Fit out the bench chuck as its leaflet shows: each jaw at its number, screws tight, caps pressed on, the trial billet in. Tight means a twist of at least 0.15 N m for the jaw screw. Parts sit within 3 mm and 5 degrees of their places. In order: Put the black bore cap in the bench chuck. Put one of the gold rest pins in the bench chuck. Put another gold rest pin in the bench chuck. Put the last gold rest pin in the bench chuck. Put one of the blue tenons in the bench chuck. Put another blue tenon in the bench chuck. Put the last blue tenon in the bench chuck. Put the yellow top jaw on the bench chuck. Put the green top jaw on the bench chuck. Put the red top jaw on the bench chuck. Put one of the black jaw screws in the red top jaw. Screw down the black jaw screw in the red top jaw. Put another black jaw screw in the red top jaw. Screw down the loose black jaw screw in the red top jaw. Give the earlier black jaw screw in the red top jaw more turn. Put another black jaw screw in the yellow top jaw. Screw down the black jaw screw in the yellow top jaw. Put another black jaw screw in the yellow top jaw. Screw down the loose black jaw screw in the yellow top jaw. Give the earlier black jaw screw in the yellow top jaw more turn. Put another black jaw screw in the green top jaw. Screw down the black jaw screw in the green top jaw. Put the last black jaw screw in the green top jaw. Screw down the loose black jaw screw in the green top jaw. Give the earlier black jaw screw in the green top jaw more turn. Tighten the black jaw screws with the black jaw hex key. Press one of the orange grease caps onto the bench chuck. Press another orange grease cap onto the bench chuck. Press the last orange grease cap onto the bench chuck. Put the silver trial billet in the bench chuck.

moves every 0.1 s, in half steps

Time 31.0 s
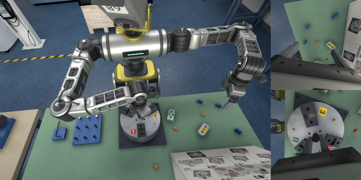C554 R497659325501600501556500417024e426613313 L599645339500600500472500404110e623601406

R498514499
R500508500
R500504500
hold
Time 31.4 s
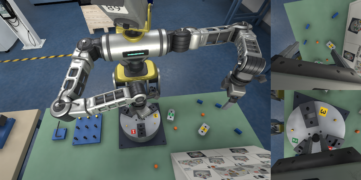C554 R497661325501600501556500417024e426614313 L599645339500600500472500404110e623601406

hold
R500496500
R500488500
R500488500
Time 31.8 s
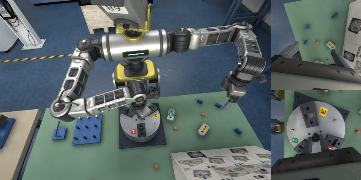C554 R497660325501600501556500417024e426613313 L599645339500600500472500404110e623601406

hold
hold
hold
R500500500499500502500
R502500501
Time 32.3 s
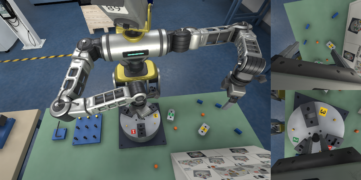C554 R497659326501600501556500417024e426613313 L599645339500600500472500404110e623601406

hold
R500502500
R500508500
R499512502
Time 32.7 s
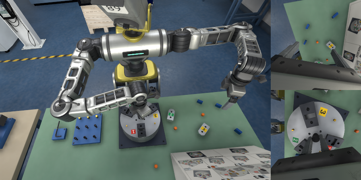C554 R497660326500600501556501417024e427613313 L599645339500600500472500404110e623601406

R500510500
R500504500
hold
hold
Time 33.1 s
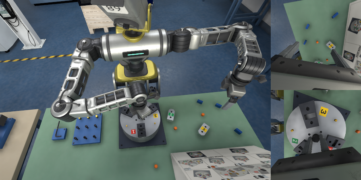C554 R497661326500600501556501417024e426614313 L599645339500600500472500404110e623601406

R500506500
R500512500
R500518500
R500516500
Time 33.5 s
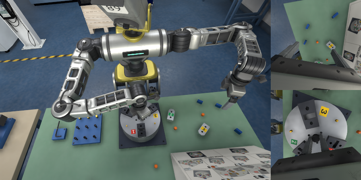C554 R497663326500600501556500417024e426615313 L599645339500600500472500404110e623601406

R500512500
hold
R502500501
R502492501
R502490501
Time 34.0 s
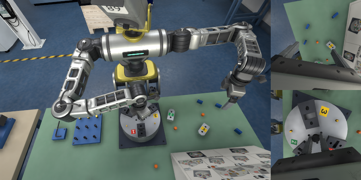C554 R497663326500600501556501417024e426615313 L599645339500600500472500404110e623601406

hold
hold
hold
R502490501500500500510
R502490501500500500508
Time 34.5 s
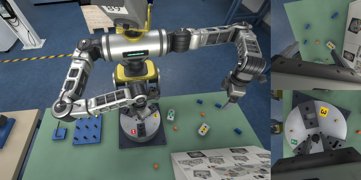C554 R498662326501600500556500417034e426615313 L599644339500600500472500404110e623601406

hold
hold
hold
hold
hold
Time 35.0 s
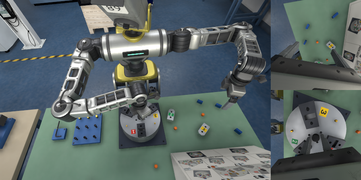C554 R498662326500600501556500417032e427614313 L599645339500600500472500404110e623601406

R498484499
R496468501500498500500
R473462504501490498500
R447468508503482497492
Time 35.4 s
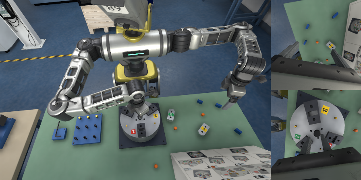C554 R494656326501600501560500420032e424611313 L599645339500600500472500404110e623601406

R420482514504472495500
R402498516504466495500
R395510518506464496500
R395514518507462498500
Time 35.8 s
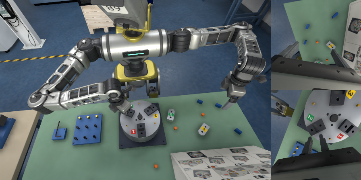C554 R473655330504600505578500438024e402611321 L599645339500600500472500404110e623601406

R397518519507462498500
R398522517505464497500
R397528519505464497500
R400532518507464498500
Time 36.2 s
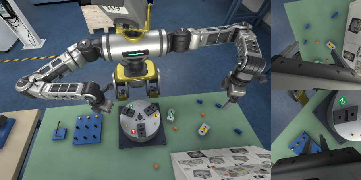C554 R451661333505599510592500461024e380611340 L599645339500600500472500404110e623601406

R408534516507468498500
R420536514504472499500
R439538512504478501500
R458538507502486501500
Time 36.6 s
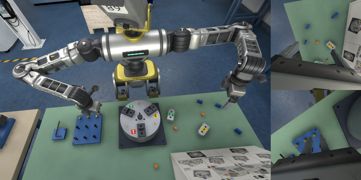C554 R435669336503599514598500479024e369608358 L599645339500600500472500404110e623601406

R478534503502492501500
R494528500
R501516498500500500500
hold
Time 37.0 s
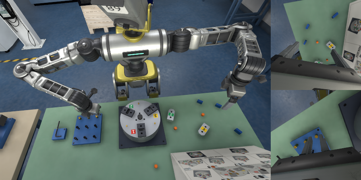C554 R434673336503599515598500481024e369609361 L599645339500600500472500404110e623601406

R500502500
hold
R500500500
hold
R500500500
R500510500
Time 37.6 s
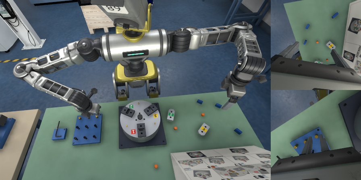C554 R434674336503599515598500481024e368609361 L599645339500600500472500404110e623601406

R502522501
R502526501
R501526498
R500520500
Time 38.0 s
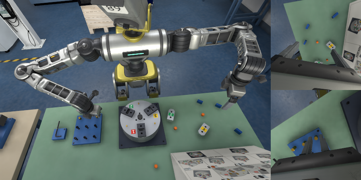C554 R434679336503599515598500481024e369610360 L599645339500600500472500404110e623601406

R500512500
hold
hold
R500500500500500500475
